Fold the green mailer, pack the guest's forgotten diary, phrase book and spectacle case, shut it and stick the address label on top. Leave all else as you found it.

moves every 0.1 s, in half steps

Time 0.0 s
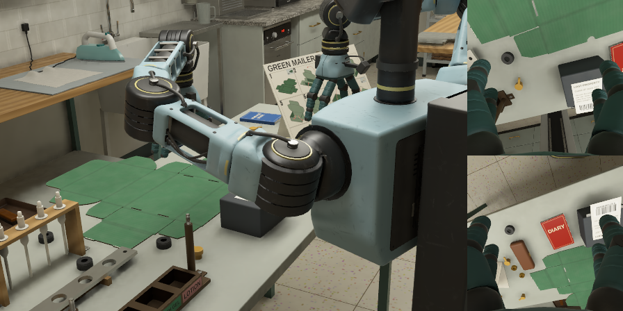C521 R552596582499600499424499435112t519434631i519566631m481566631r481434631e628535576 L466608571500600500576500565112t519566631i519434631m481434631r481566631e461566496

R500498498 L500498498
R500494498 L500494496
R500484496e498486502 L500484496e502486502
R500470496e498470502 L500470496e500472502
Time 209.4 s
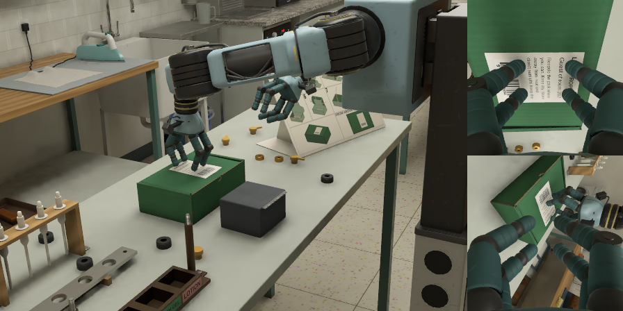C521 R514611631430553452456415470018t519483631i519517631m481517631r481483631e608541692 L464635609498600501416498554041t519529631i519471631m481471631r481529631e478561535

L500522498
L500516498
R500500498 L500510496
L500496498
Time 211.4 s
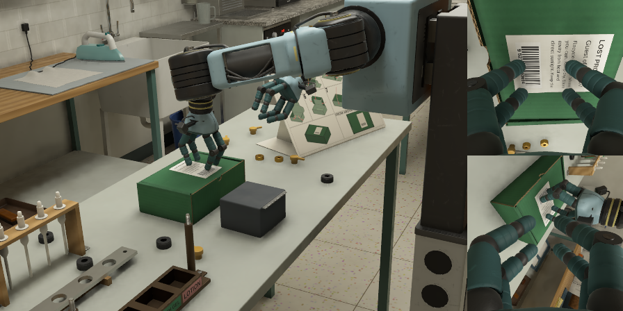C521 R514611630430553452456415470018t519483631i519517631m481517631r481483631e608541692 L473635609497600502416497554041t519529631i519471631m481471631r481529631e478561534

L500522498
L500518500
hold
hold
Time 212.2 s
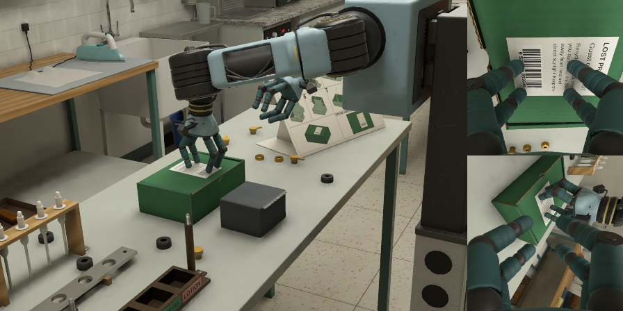C521 R515610631430553452456415470028t519477631i519521631m481522631r481478631e609540692 L473635608498600501416497554047t519532632i519469632m481469631r481531631e477560533

R514492498 L486434454t500502500m500498500r500502500
Rr500496500 L476436431t500500499i500499500
L468442413t500499500
L464446405
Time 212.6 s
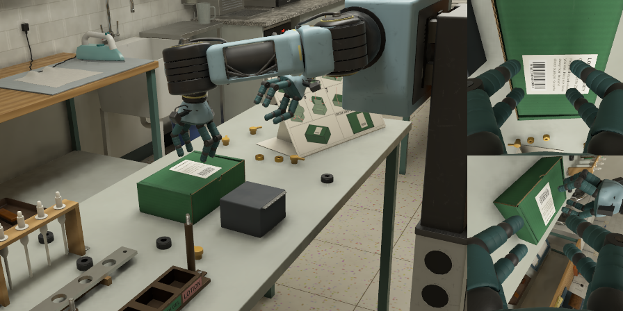C521 R517609631430553452456415470044t519470631i519530631m481530631r481470631e611539692 L469624599497600502416497554051t519534631i519466631m481467631r481533631e476555522

L460448400
L460448398
R502498498 L462448399
L462446399
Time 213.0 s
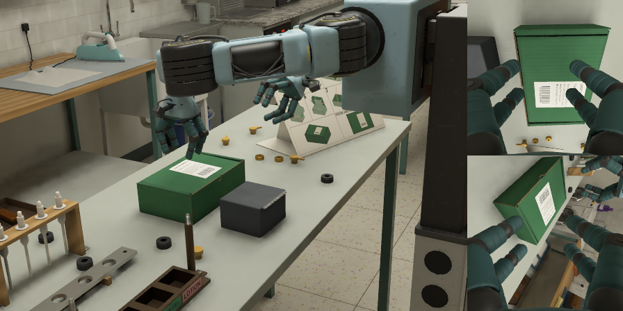C521 R516609631430553452456415470044t519470631i519530631m481530631r481470631e611539692 L462615581497600502416497554051t519533631i519466632m481467631r481533631e478551505

L466448405
L476464433
L488482464
hold
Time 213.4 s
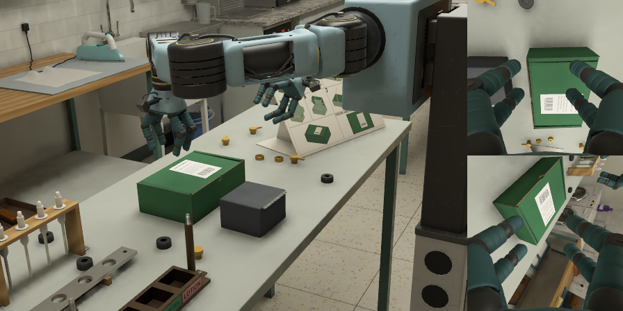C521 R517609631430553452456415470044t519470631i519530631m481530631r481470631e611539692 L457608569498600502416497554051t519533631i519466632m481467631r481533631e482549495

hold
hold
hold
hold
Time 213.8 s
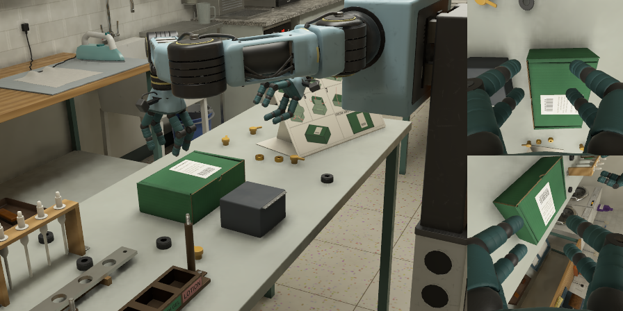C521 R516609631430553452456415470044t519470631i519530631m481530631r481470631e611539692 L457608569498600501416497554051t519533631i519466632m481467631r481533631e482549495

R504498497
R504496497
hold
R504498499
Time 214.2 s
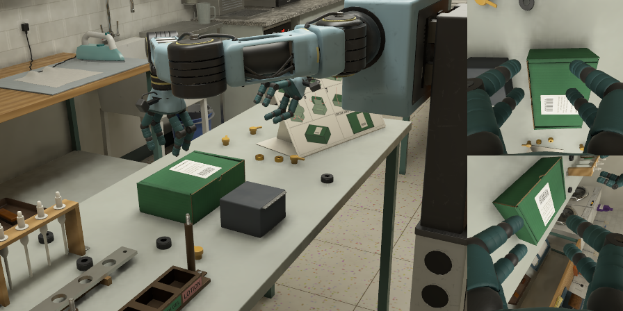C521 R517609631430553452456415470044t519470631i519530631m481530631r481470631e611539691 L457608569498600501416497554051t519533631i519466632m481467631r481533631e482549495

hold
hold
hold
hold
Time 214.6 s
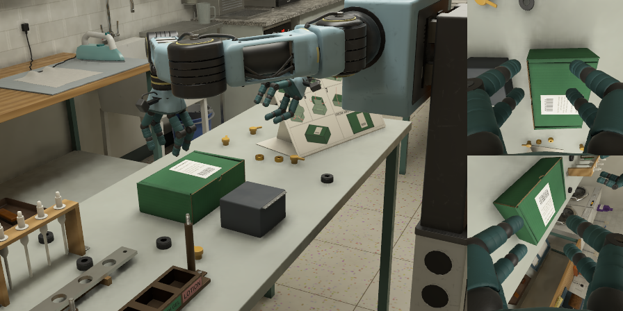C521 R517609631430553452456415470044t519470631i519530631m481530631r481470631e611539691 L457608569498600501416497554051t519533631i519466632m481467631r481533631e482549495

hold
hold
hold
hold
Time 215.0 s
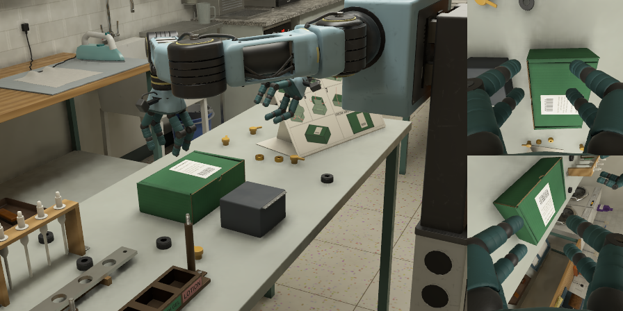C521 R517609631430553452456415470044t519470631i519530631m481530631r481470631e611539691 L457608569498600501416497554051t519533631i519466632m481467631r481533631e482549495

done
